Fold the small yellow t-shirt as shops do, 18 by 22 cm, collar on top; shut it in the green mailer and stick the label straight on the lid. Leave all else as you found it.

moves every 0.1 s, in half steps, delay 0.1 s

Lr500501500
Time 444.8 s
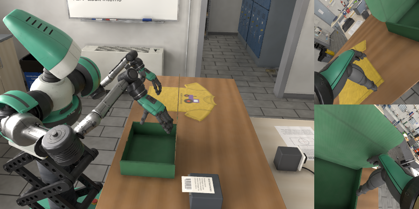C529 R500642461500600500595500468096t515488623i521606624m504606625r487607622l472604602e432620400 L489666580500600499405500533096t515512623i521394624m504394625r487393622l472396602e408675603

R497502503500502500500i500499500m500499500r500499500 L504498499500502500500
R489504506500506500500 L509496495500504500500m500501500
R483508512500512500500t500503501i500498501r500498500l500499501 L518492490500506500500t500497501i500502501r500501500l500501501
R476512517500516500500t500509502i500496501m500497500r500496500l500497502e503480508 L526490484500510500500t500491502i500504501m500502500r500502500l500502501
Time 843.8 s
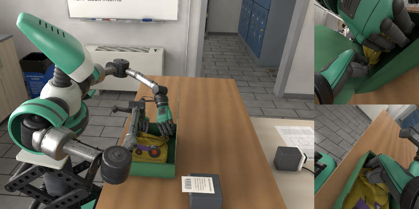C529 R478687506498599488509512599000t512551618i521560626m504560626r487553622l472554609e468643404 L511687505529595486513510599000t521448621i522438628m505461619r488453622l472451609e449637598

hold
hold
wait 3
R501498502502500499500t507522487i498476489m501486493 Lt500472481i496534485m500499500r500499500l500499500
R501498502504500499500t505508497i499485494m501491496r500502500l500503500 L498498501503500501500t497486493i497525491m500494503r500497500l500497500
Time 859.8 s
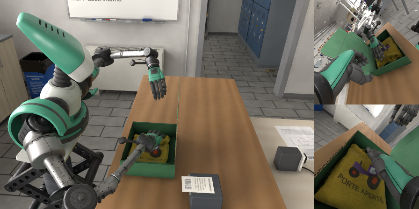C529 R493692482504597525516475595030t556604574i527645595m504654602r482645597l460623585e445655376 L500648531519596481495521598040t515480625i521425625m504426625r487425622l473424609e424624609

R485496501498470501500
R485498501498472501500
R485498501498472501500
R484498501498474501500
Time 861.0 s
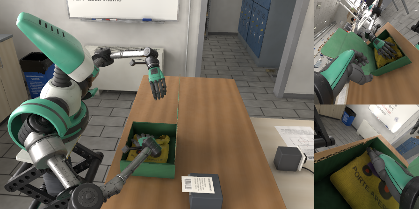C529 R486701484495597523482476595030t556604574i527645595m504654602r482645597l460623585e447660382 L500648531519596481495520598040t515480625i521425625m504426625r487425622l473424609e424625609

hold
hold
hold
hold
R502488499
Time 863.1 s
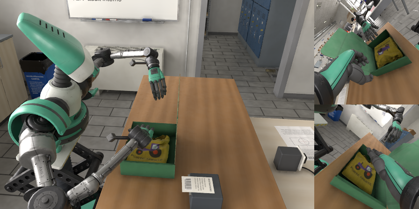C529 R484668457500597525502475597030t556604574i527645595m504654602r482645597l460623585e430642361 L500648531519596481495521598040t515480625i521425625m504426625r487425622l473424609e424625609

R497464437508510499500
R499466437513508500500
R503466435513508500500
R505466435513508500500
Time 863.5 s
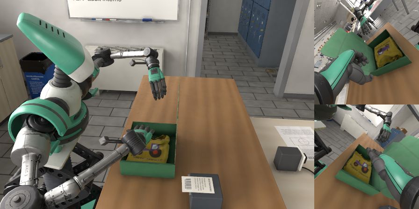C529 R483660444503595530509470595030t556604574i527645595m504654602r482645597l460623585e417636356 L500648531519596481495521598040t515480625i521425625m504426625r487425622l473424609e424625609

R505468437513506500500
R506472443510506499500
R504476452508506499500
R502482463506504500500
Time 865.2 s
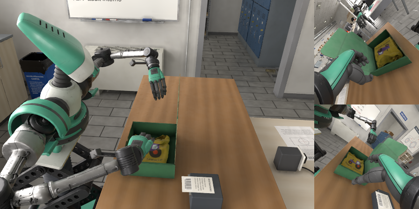C529 R485651425507591541516458589096t529499626i522611622m504610625r487617618l470608600e404627353 L500648531519596481495520598040t515480625i521425625m504426625r487425622l473424609e424625609

Rt495495498
hold
hold
hold
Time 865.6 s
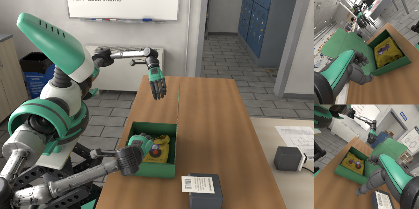C529 R485651425507591541516458589096t516488623i521606624m505606626r487607621l471605602e404627353 L500648531519596481495520598040t515480625i521425625m504426625r487425622l473424609e424625609

B497500500
B487503499
B473506499
B458510498
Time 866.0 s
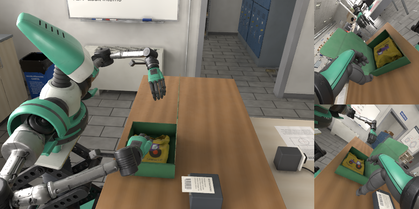C529 R483652425506591541516458589096t515488623i521606624m505606626r487607621l472605602e402627354 L498649532518597481495520598040t515480625i521425625m504426625r487425622l473424609e423625609

B447512498
B442514497
B443514497
B449513498
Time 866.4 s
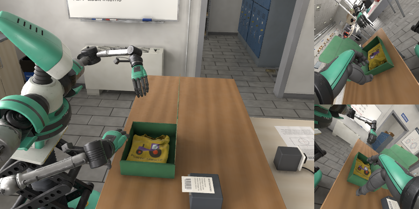C529 R460650432508591541517458589096t515488623i521606624m505606626r487607621l472605602e382627360 L475648538519596481496521598040t515480625i521425625m504426625r487425622l473424609e404625615

B458510498
B471507499
B486503499
hold
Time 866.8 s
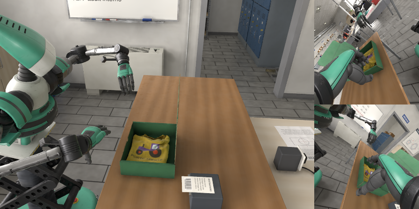C529 R443650437508591541517458589096t515488623i521606624m505606626r487607621l472605602e363627366 L460648543519596480496521598040t515480625i521425625m504426625r487425622l473424609e387625621

hold
hold
hold
hold
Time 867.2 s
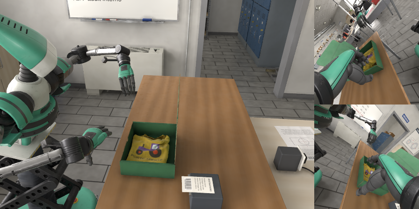C529 R445651437507591541517458589096t515488623i521606624m505606626r487607621l472605602e363627366 L461648543518596481496520598040t515480625i521425625m504426625r487425622l473424609e387625621

hold
hold
hold
hold
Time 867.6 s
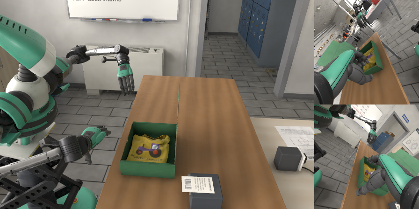C529 R445651437508591541517458589096t515488623i521606624m505606626r487607621l472605602e362627366 L461648543518596481496520598040t515480625i521425625m504426625r487425622l473424609e386625621

hold
hold
hold
hold
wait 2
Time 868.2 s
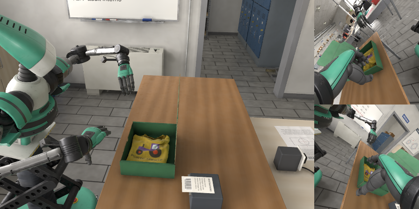C529 R445651437508591541517458589096t515488623i521606624m505606626r487607621l472605602e362627366 L461648543518596481496520598040t515480625i521425625m504426625r487425622l473424609e386625621

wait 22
R508492493501504504500t500501501i500499501m499499500r500498500l500499501 L508492504499496503500
R519482487500508506500t500503501i500497501m499497500r500496500l500497502 L515484507496492508500t500501500m500499500l500499500
R531470479500512511500 L525474512496488512500
R539462474501514515500t500502501m500498500r500497500l500498501 L535466515495486517500i500499500m500498500r500499500l500498500
R551456470502518518500t500504501i500498500m500496500r500497500l501497501 L544458516492482520500t500501500m500499500
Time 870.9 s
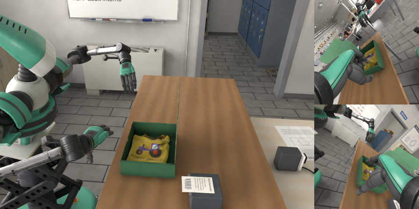C529 R448648434506591541523459588096t515489623i521601626m504604626r487604621l472603603e365628366 L463645544515597480490522597040t515481625i521425625m504425625r487425622l473423609e389625621

R558452467501522521500t500510502m500499500r500496500l500497502 L550456516491478524500t500502500i500499500m500499500
R560450466502524523500t500502500i500503499m500499500l500498501 L552456516491476524500i500499500r500499500
R559450469502524523500t500504500i500500499m500496500r500494500l500497501 L551456514491476524500i500499500m500499500r500499500l500499500
R558454473501524521500t499502499i500497498r500494500 L551460512491476524500
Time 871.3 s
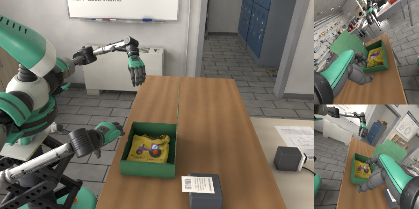C529 R459638428498590543542462583087t516497625i521596627m504602626r487600621l472598606e376633368 L473637547502597476473524593043t515482625i521424625m504424625r487424622l473422609e398625618

R558458478501524521500i500495499m500494500r500494500l500499501 L552462509491476524500t500501500i500499500m500499500r500499500
R559462480501526521500t500504500m500496500r500495500l500497501 L551466508491476524500m500499500
R557464480502524523500t500505500i500495499m500493500r500494500l500494502e552482522 L553468505491476524500t500501500i500499500m500499500r500498500l500499500
R557468482502524523500t500505500i500498500m500496500e550476523 L552474503491476524500i500499500m500499500
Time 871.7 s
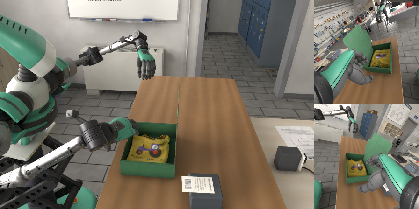C529 R471629423491589545561469573080t515499624i521592626m504596626r487593621l472595607e389633372 L483629549489594469453523585045t515483625i521423625m504423626r487423622l473421609e408624612

R556472485501524521500t500504500i500497500m500494500r500494500l500494502 L549476502491476524500t500502500i500498500m500499500l500498500e539482472
R556478489501524521500t500504500i500497500m500495500r500495500l500496501 L549482502491476524500i500499500
R556478489503524520500t500504500i500494500m500493500r500494500l500494501 L551480501491476524500i500499500m500499500r500499500
R556486491503524522500t500504500i500497500r500495500l500496500 L551490499491476524500i500499500m500499500
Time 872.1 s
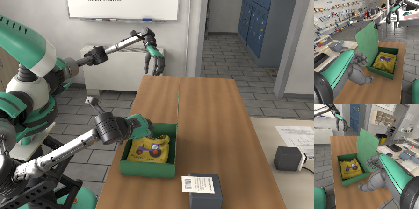C529 R482623420484586548576480562069t515505624i521588626m504589626r487586621l472588609e399628378 L494623549479589461436518575048t514485625i521422625m504422626r487421622l473419609e417621606

R556490491501524521500t500504500i500496500m500495500r500495500l500496500 L550492497491476524500
R555494494502526518500t500504500i500496500m500495500l500497500 L550496497492474520500
R551498495505530513500t500504500m500495500r500497500l500497500 L550498497491472516500t501499500i500501500m500501500r500501500l500501500
R549500500508532510500t500504500i500496500m500495500 L546500492491470512500
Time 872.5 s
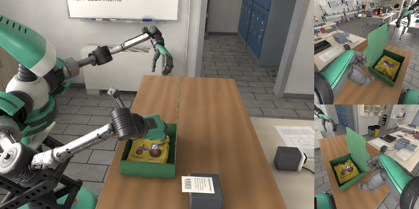C529 R493621418480582553588491547058t515509624i521583626m504583626r487580621l473582609e409623385 L504622549472582451421509561049t514485625i521421625m504421626r487421622l473419609e424619599

R548500504509532507500t500504500i500495500m500495500r500498500l500498500 L544500487491468510500t500498500i500502500m500502500r500502500l500502500
R550502510508534506500t500504500 L545500482492466507500t500495500i500502500
R550504515508534504500t500504500i500496500m500497500r500498500l500498500 L545502478492466507500t500498500i500502500m500502500r500502500e503496497
R547504520510534503500t500504499i500497499m500498499 L545504472492466507500t500496500i500502500l499501500
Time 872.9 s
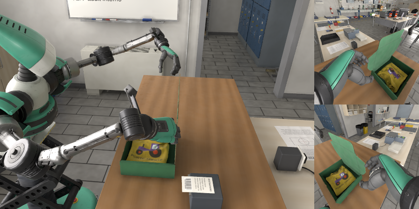C529 R504621419488577562597495525048t515514624i521577626m504577626r487578621l472580609e412622387 L514622546478577440409506541045t515483625i521423625m504423626r487422622l473421609e427619596

R546506522510534505500t501511499i500493499m500496499r500498500l500498500 L543504470492468507500t501491498i500506499m500504499r500502500l499502500
R541506522508530506500t500501500i500499500m500499500 L539504472492470507500t500499500i500501500m500501500
R534508520506526504500t500502500i500498500m500499500r500498500 L534506476493474505500t500501500
R527504516505520502500t499497500i500502500m500501500e501496502 L524506479495480504500i500499500
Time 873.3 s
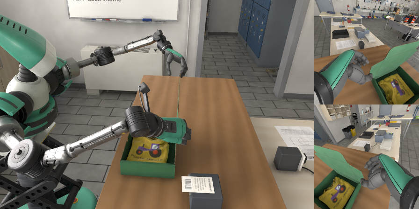C529 R514622423500573568600499502036t516522624i521572625m504574625r487576621l472578609e413624389 L524622540488572432402502520035t516476624i521427625m504426625r487424622l472422609e428618595

R519504512504514501500t500499500 L516504484497486503500t500502500
R510500505 L508500493
R503500503500502500500 Lt500501500
hold
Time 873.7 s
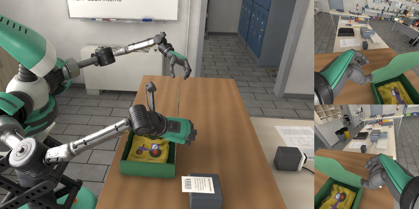C529 R519623426506571570600500492040t515519624i521574625m504574625r487575621l472577609e414623389 L528623536493570429400500509040t515480624i521426625m504425625r487424622l472423609e429618594

hold
R499502503i500501500m500501500l500499500 L499502496t500499500i500499500m500501500r500501500l500501500
R498506505t500504500i500498500m500499500r500499500l500498500 L499506492i500501500m500502500r500502500l500502500
R500512511t500501500i500499500 L499512485t500496499
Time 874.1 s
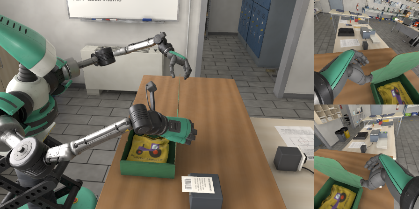C529 R519623426506571570600500491040t515519624i521574625m504575625r487575621l472577609e414623389 L528623536494570429400500509040t515480624i521426625m504425625r487425622l472423609e429618594

R501516515t500502500m500499500r500497500l500497500 L498516482t500498500m500502500r500503500l500502500
R500520519t500506499i500497500m500498500l500498500 L497520480t500498500l500502500
R501522521t500503500m500496500r500497500l500497500 L498522477t500495499i500502500m500502499r500503500l500503500
R500524525i500499500m500499500 L497524473t500498500i500503500m500502500
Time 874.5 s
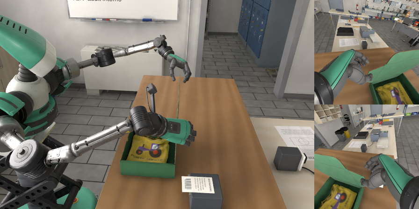C529 R519626429506571570600500491036t515522624i521572625m504574625r487572621l472574609e413625389 L527627532494570429400500509036t515478624i521427625m504428625r487428622l472425609e429620594

R502524525t500499501i500499501m500499501 L497526473t500497500i500501500r500504500l500505500
R502524525i500499500m500499500r500496500l500497500 L497524473t500501501l500502500
R500524525t500503500i500498500r500495500l500495500 L498524475500498500500t500497500i500503500m500505500r500506500l500505500e502504499
R500522523t500502500i500497500m500498500r500499500l500498500 L498522477t500497500m500505500l500504500
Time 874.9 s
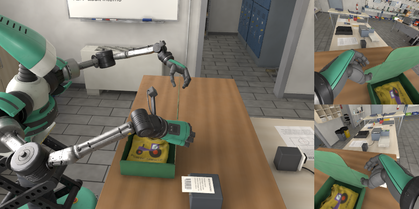C529 R520631434506571570600500491032t515524624i521570626m504571625r487570621l472572609e413628389 L527632527494570429400500509031t515475624i521429625m504429625r487431622l472429609e429622594

R500518517t500505500i500495500m500495500r500496500l500495500 L498518482t500496500m500505500r500504500l500505500
R501514515t500504500i500495500r500496500 L497514484t500497500i500504500m500505500
R501510510t500504500i500495500m500495500 L499508490t500497500
R500506506t499500500i500499500m501500500 L501504496t500497500i500504500
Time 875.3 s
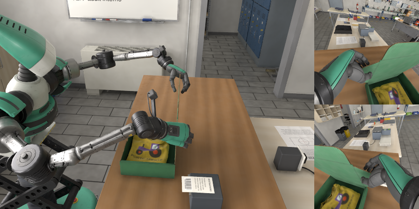C529 R520635438506571570600500491023t515528624i521565625m504567625r487565621l472566609e413629389 L527636523494570429400500508023t515472624i521433625m504435625r487436622l472434609e429623593

Rt500504499i500497499m500499500 Lt499500500i500501500
Rt500501500i500499500m500498500 Lt500497499i500501500m500501499
Rt500503500i500498500m500499500r500496500l501496500 Lt500499500m500502500r500503500l500503500
Rt500505499i500497500m500498500 Lt500496500i500504500m500503500r500504500l500504500
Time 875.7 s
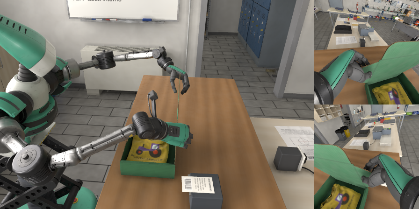C529 R520636439506571570600500491018t515531624i521562625m504565625r488563621l472565609e414630389 L527637522494570429400500508018t515470624i521436625m504438625r487437622l472435609e429623593

Rt500503500m500496500
Rt500503500m500495500l500499500 Li500504500
Rt500499500m499500500 Li501500500
Rt500505499i500497500m500500499 Lt500495498i500502499m500502499
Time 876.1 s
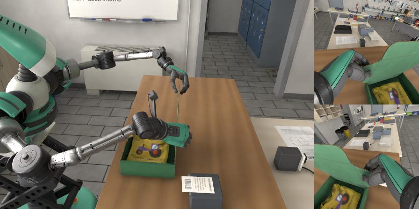C529 R520636439506571570600500491011t515534624i521559625m504561625r488559621l473561609e414630389 L527637522494570429400500508011t515466624i521439625m504441625r488440622l472438609e429623593

Rt500503500m500496500r500498500l500497500 Lt500497500i500504500m500503500r500503500l500503500
Rt500502500i501500500m500498500 Lt500499500i500501500m500501500
Rt500504499i500499499m500498500r500496500l500496500 Lt500497499i500502500
Rt501510497i500496499m500497499r500499500l500499500 Lt500500501i500502500m500501500
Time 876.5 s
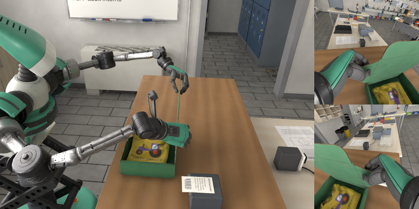C529 R520636439506571570600500491006t515537624i521557625m504558625r488558621l473559609e414630389 L527637522494570429400500508006t515463624i521442625m504443625r487443622l472441609e429623593

Rr500496500l500497500 Lt500499500i500501500m500501500
Ri500496499 Lt500502501
Rl500497500 Lt500499500
Ri500496499m500498500 Lt500495498i500503499m500502499
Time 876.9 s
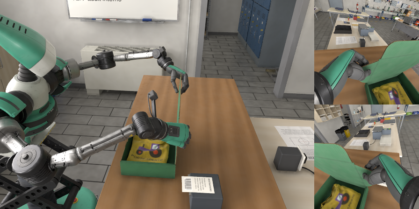C529 R520636439506571570600500491000t516541623i521556625m504556624r487555622l472556609e414630389 L527637522494570429400500508004t515462624i521443625m504443625r488443622l472441609e429623593

Lt501490497i500505499m500503499
Rt500507498l500499500 Lt500501500i500499500m500499500
Lt500499500i499500500m500501500r500504500l500504500
Rl500499500 Lt501495498i499502499
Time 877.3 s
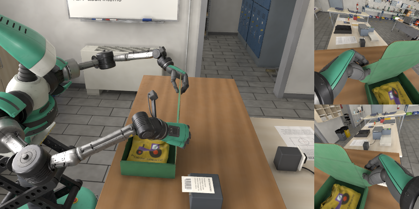C529 R520636439506571570600500491000t516541623i521555625m504556625r487555622l472554609e414630389 L527637522494570429400500508002t515460623i521444625m504444625r488443622l472441609e429623593

Rt500505499 Lt501491497i500504499m500503499r500499500l500501500
Rt500503499i499498499 Lr500503499l500501500
R500498500500502500500t500501500m500499500 Ll500501500
R498498501500504500500i500499500m500501500 L497498499500496500500t501493498
R496500501500508500500t500500499r500499500 L497498499500492500500
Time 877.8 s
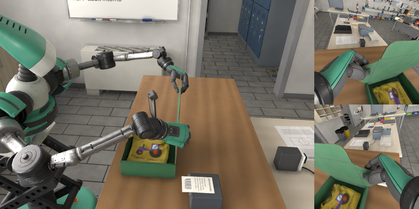C529 R520636439506571570600500491000t515540624i521555625m504555625r487555622l472554609e413630389 L527637522494570429400500508000t515459623i521444625m504444625r487445622l472445609e429623593

R496500501500514500500t500500499i501500500 L496498499500486500500t500494498r501503499
R494500500500520500500t500499500 L494500500500480500500t500495498
R492500501500524500500t500502500m500499500 L494500500500476500500t500496499i500501500
R492500501500528500500t501506498i499497499m500498499r501497499 L494500500500472500500m500501500e481482519
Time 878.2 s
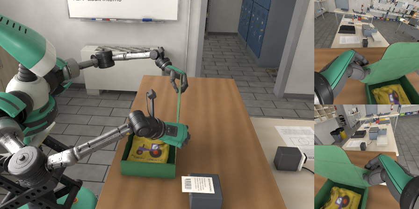C529 R520636439513571569598500482002t515539623i521555625m504556625r487555622l472554609e411630387 L526637522501570429400500499000t515460623i521445624m504445625r487445622l472446609e428622596

R492500503500530500500t501510497i499496499m500497499 L491500499500470500500t501496499i500499500
R492500503500530500500t501508497e485486486 L491500499500470500500t501496499
R492498503500530500500t501507498i500498500 L491500499501470502500t501498499m501500500r500504498
R492500503500530500500i500499500m500499500r500496498 L493500498499470503500
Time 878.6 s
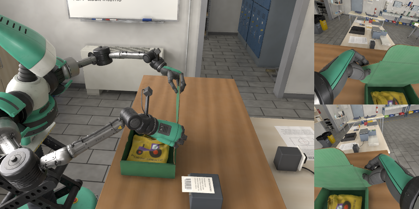C529 R519636439527571565593500463000t515539623i521553624m504555625r488556623l472554609e408628384 L525637522515570431402501479001t515461624i521445624m504444625r487444623l472446609e424619599

R491500505500530500500t501505499i500501500r500496498 L490500497498470501500t501498500
R491500505501530502500t501504499m500499500 L490500495500470500500t501495499m500501499r501504498
R491500505501530502500t501503500m501500500r500496498 L490500495500470500500t501492498i500502500m499502499r501505498
R492502507500530500500t502502500 L491500493501470502500
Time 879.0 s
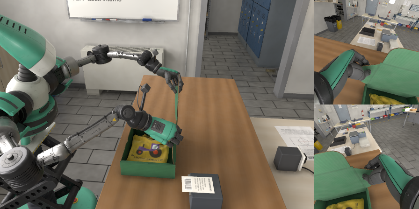C529 R517636439540571558583499444002t514538624i521553624m504556625r487559623l472554609e407627383 L524637522529570435409500460003t514462624i521444624m505444625r487442623l472446609e423617600

R492502507500530500500t502502500i500501501 L491500493499470503500t502494498r501506498
R491502510501530502500t503501500m499500500r501495498 L491500493499470503500t503496499i500499500m500501500e513486483
R491500510501530502500i500501501m499500500 L491500493498470501500t503497499e511482483
R493500509500530500500i500501500 L490500491500470500500t503498499i500498500r500507497e514486480
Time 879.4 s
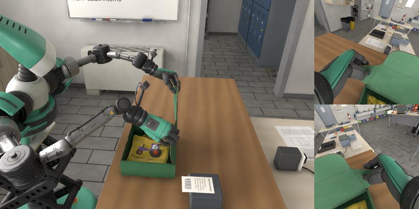C529 R516636440551571549569499428004t514537624i521555625m505557626r487561624l472554609e408626384 L523637522542570442419500441002t513462624i521446624m504444625r487439624l472446609e425616598

R493500509500526500500t502501500e519488519 L490500491501472502500t503498500i500498501
R495500510501522502500r501494498 L492500490499476503500i500499500
R497500510501518502500 L493500492499482503500t504493499i500502500m501502499r501508497
R496502508501512502500 L495502491501488502500t504493498r501507497
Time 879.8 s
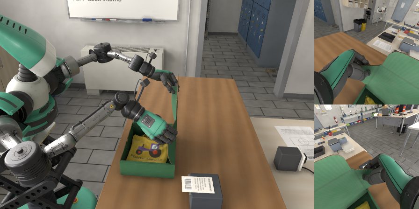C529 R515636441560571538555499416005t513536625i521556625m504557626r487562624l472554609e411625387 L522637521552570451432500427004t513463624i521444625m504444626r486439624l472446609e427613594

R498500507501506502500r500494498 Lt504495499i500501500
L499500496498498501500t503497499i500499500m500501499r501506498
Lt503499500i500498500r501505498
Li500498500
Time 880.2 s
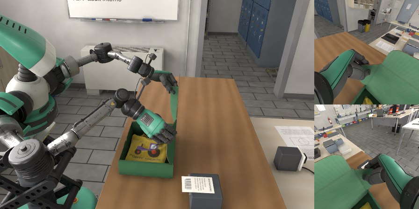C529 R515636441562571535550499413005t513536625i521556625m504557626r487563624l472554609e413624388 L521637521555570455436501423002t514462624i521445625m505444625r486439623l472446609e428613593

hold
Lt503497499
R499502504501502502500 L500500494501498502500t503495499i500501500r501506498
R496502508500512500500 L497500491501490502500m500502499
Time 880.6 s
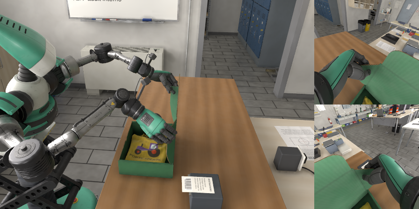C529 R515636441562571535550499413006t513536625i521556625m504557626r487563624l472554609e413624389 L521637521555570454436500423004t514462624i521444625m504443625r487439623l472446609e428613593

R496502512500522500500 L494500487499480503500t503494498i500502499m500503499
R496502514501526502500 L493500486498474501500r500505498
R497502516501528502500 L493502486498472501500t502496499
R497502516501528502500 L495502485499470503500r501506498
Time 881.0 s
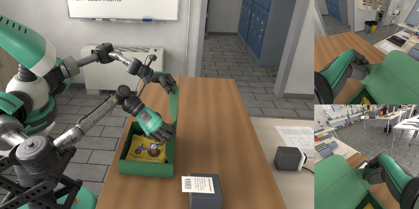C529 R514636442566571525536499407005t513536625i521556625m504557626r486563624l472554609e416624392 L520637520561570463448500415001t514461624i521445624m504443625r487439623l472446609e431612589

R497502516503528501500 L495502485499470503500t502494498i499501500m500504498r501506498
R497502516502528499500e526490539 L495502485499472503500
R499502515500528500500r501494498 L495502485498472501500
R499502515501528502500 L495502487498472501500t502495499i500501500
